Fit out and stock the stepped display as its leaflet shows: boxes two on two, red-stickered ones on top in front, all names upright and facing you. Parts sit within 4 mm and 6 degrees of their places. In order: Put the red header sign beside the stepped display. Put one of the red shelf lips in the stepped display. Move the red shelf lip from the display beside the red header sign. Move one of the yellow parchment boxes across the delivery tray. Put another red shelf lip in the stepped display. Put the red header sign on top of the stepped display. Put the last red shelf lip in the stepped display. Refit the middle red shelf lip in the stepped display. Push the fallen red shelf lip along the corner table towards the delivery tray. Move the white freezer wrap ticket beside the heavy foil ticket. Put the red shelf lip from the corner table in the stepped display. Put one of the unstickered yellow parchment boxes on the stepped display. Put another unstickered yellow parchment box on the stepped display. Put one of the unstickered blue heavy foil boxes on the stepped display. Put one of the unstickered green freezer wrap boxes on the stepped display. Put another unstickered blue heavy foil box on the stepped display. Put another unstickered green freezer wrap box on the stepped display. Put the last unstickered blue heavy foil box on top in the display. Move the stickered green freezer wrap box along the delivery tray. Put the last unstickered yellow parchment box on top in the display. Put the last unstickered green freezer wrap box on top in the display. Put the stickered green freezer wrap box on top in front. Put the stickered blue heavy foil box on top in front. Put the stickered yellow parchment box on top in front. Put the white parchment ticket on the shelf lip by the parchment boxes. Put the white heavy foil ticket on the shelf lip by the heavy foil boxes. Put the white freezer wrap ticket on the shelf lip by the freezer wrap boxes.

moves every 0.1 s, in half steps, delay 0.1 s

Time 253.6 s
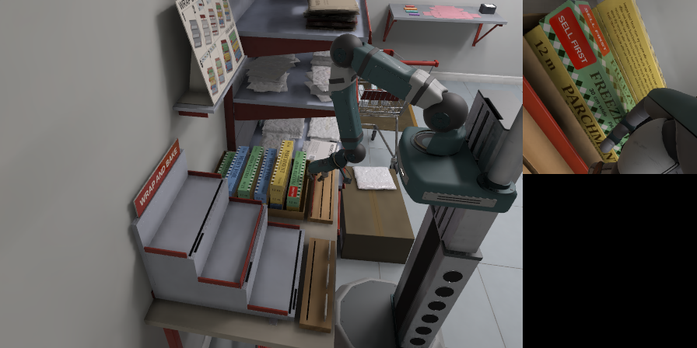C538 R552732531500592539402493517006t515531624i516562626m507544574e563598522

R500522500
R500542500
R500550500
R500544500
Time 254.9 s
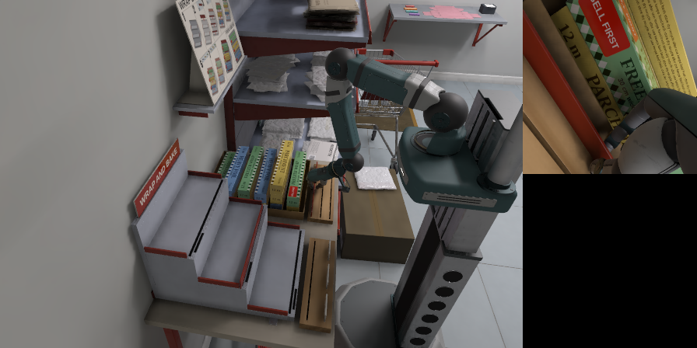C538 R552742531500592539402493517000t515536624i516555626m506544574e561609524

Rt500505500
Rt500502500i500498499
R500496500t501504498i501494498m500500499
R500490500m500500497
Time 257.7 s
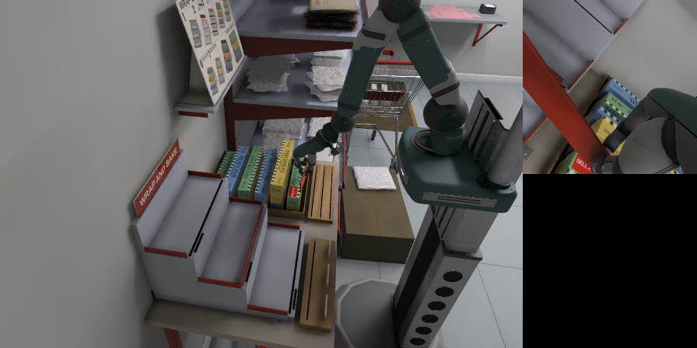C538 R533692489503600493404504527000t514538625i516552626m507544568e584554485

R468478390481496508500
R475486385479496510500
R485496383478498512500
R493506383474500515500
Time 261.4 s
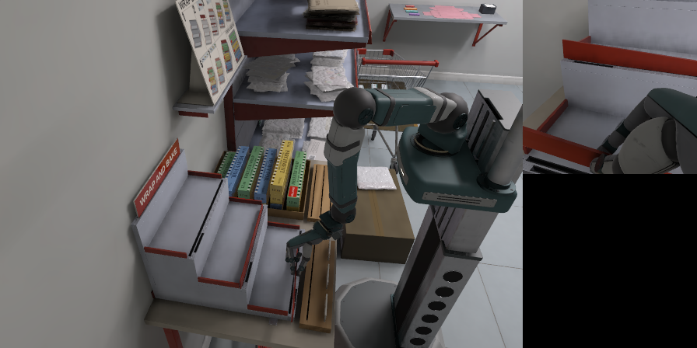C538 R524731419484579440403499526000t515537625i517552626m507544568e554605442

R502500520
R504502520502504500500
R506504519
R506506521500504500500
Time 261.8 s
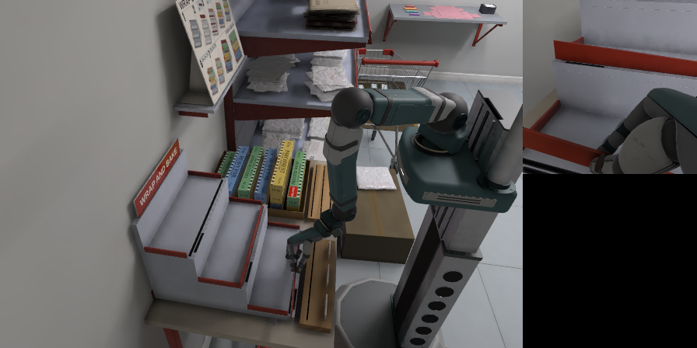C538 R524732423482579441404499528000t515537625i517552626m507544568e553605445

R506504521500504500500
R504504522500504500500
R504502522500504500500
R504504524500506500500
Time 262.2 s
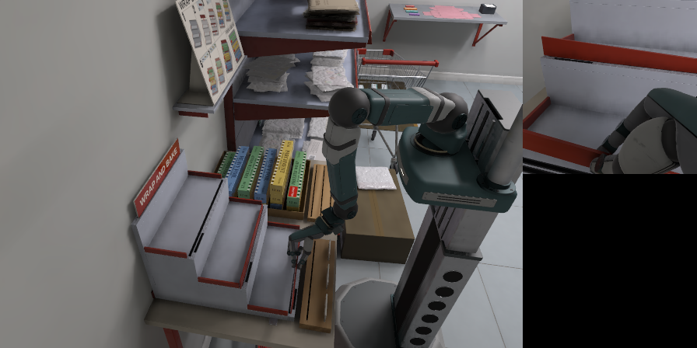C538 R525733427480579442405499531000t515537625i517552626m507544568e551607447

R504504524
R504504522502502500500
hold
R501502506
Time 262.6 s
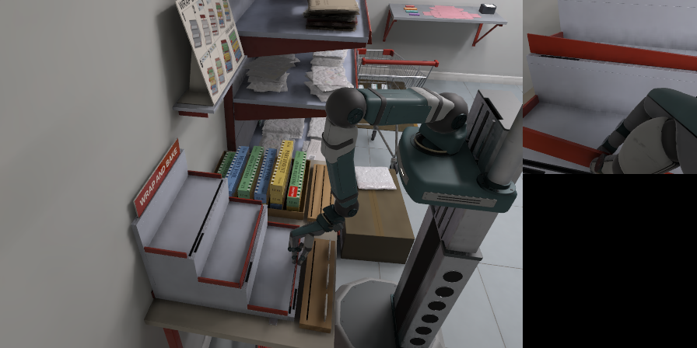C538 R526733431479579443406499533000t515537625i517552626m507544568e550607449

R500500502500500500500
hold
R500500500
hold
R499504504503500495500
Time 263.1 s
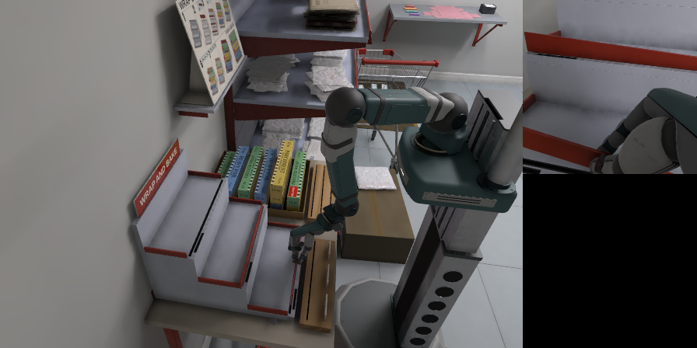C538 R526734432478579443406498534000t515537625i517552626m507544568e550608449

R496510513508500490500
R496518513508500488500
R497524507504500491500
R498526502
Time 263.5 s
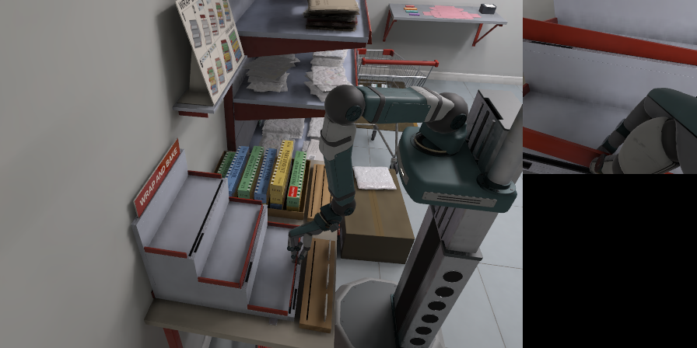C538 R525737433484583447406503533000t516537625i517551626m507544568e550607451

R500520500
R500512500
R500508498
R500506498498500500500
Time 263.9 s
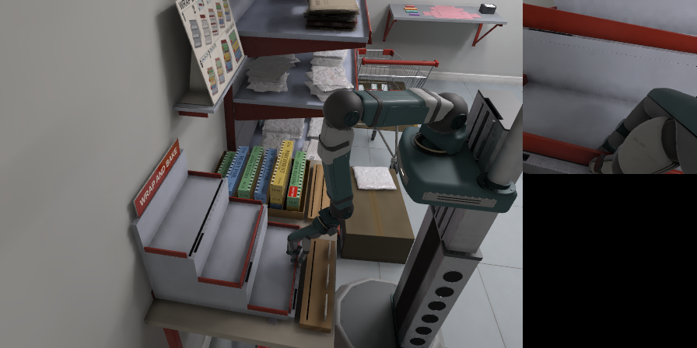C538 R525741433485583447406504533000t516537625i517551626m507544568e549610450

hold
hold
R500500500
hold
Rt500503499i500498500
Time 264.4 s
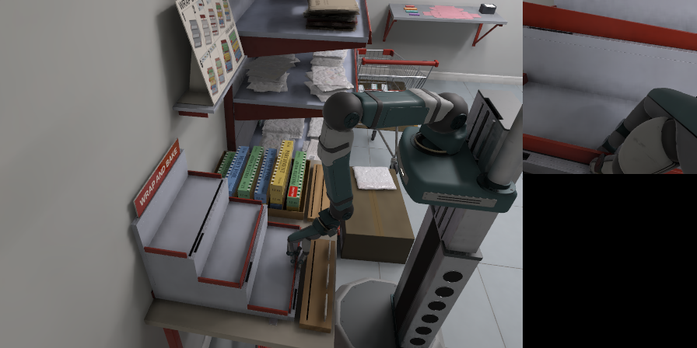C538 R525741433484583446406504534000t515537625i517551626m507544568e549611450

Rt500499500i500501500
Rt500498500i500502500
Rt500496500i500503500
Rt500490499i499511500m500500502
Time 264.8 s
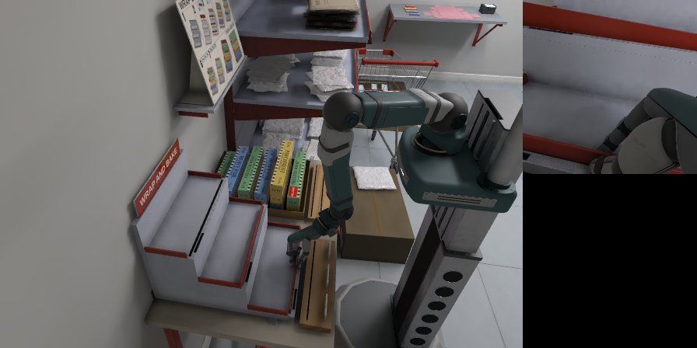C538 R525741433484583446406504534000t515535625i517554626m507544568e549611450

Rm500500504
Rt500498500i499507500m500499503
Rt500502500m500500502
Rm500500502
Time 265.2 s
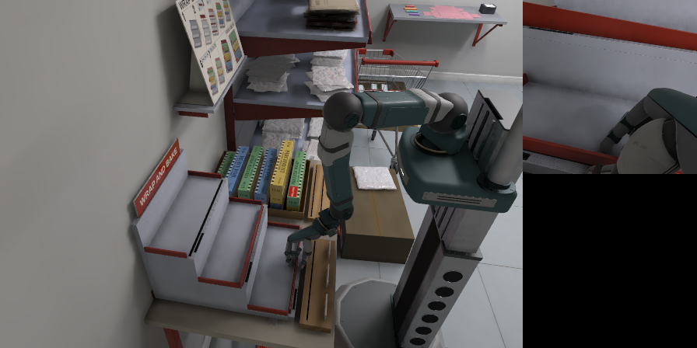C538 R525741433484583446406504534009t515529625i516563626m507543572e549611450

Ri499500500m500500502
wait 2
R500480500t500506500i501494500
R500456502
R494430511504498501500t500506500i501493500
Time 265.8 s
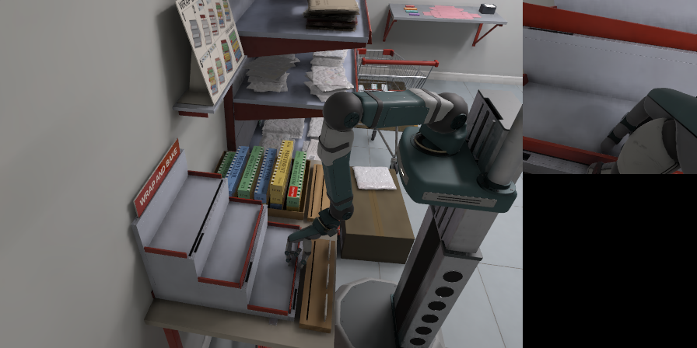C538 R525738433484583446406504534004t515533625i516560626m507543574e550607450

R484418523510498500500t500506500i501494500
R469418540518496499500t500505500i501494500
R455426553522494498500t500506499i500495499
R448432562526494497500i500495499
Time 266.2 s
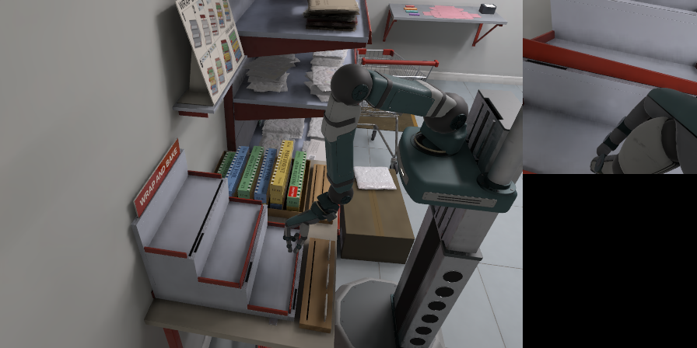C538 R521723439485587454405501532000t515539625i517553626m507543574e555588458

R447438569526492497500t500508497i501492497m500500498
R449442574526492495500t500506498i501495498m500500497
R449448578526492495500m500500497
R452454584525492493500m500500497
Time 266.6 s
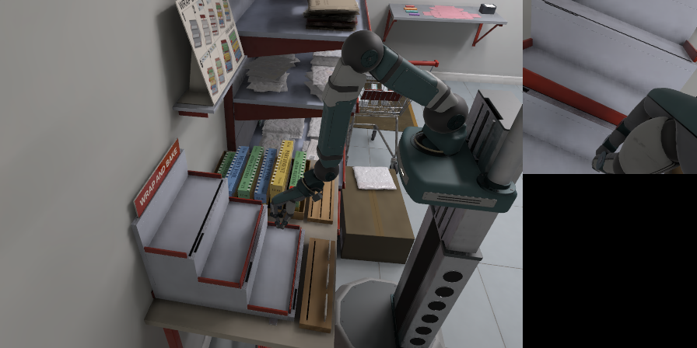C538 R510710454490595469404498527000t515541624i517552625m507543571e562575469

R453460588525492493500t501504499i501495499
R457472589523492492500m500501498
R463488584521492492500i501495499
R475510562513494496500
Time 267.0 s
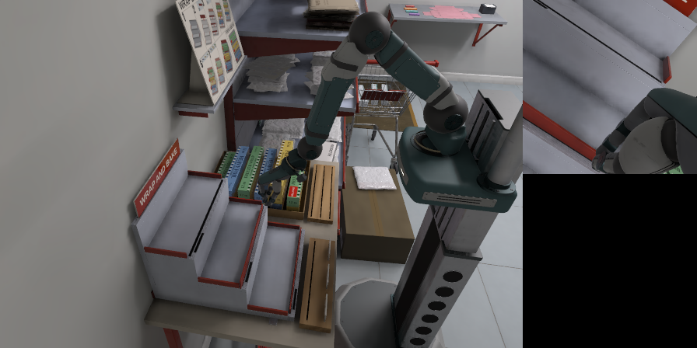C538 R501703471496599485402499520000t515541624i517552626m507544568e565570478

R486526535508498499500
R495522515t500503498i500498499
Rm500500501
R500500502500500500500t500503499i500500499m500499502
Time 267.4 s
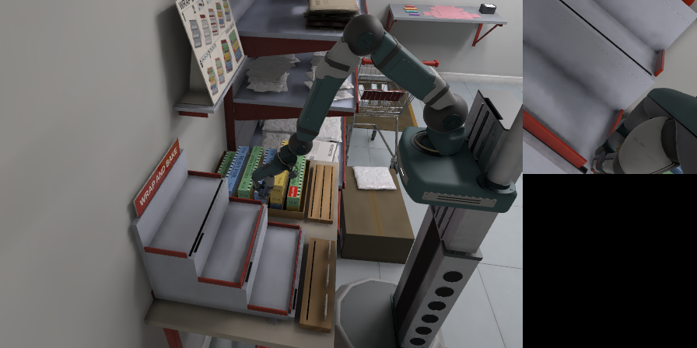C538 R499707478498599490402500518000t515539624i517550625m507544568e562574480

Rt500504499m500499503
Rt500505499m500500502
Rt500504499
Ri500501500
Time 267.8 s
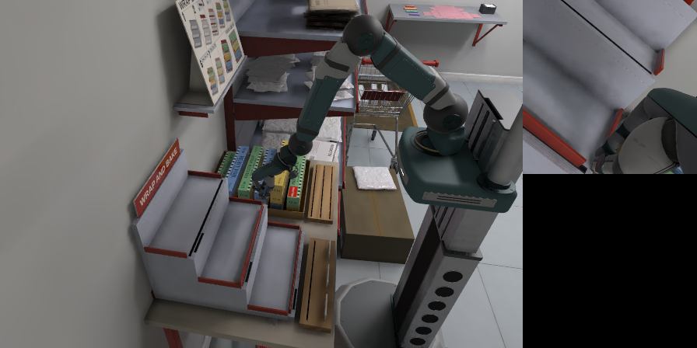C538 R499707478498599490402500518000t515538625i517549625m507544571e562574480

hold
Rm500500501
Ri500502500
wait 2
Rt500503498
hold
Rt500504499i500501500
Rt500505499i500500499m500500499
R500504500m500500498
R498516502t500504499i500501500m500500498
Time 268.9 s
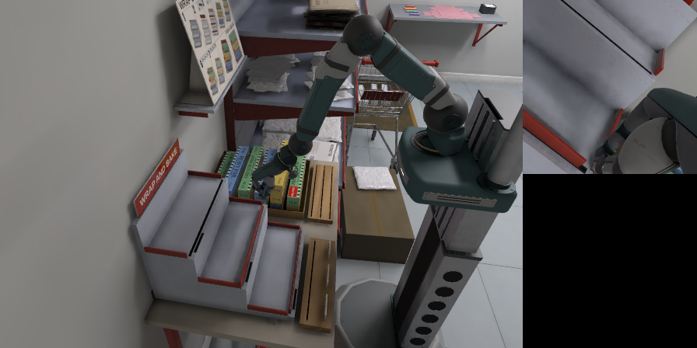C538 R499707478498599490402500518000t515538624i518549625m507544571e562574480

R496528503
R496534503
R498532498i500502500
R499524492
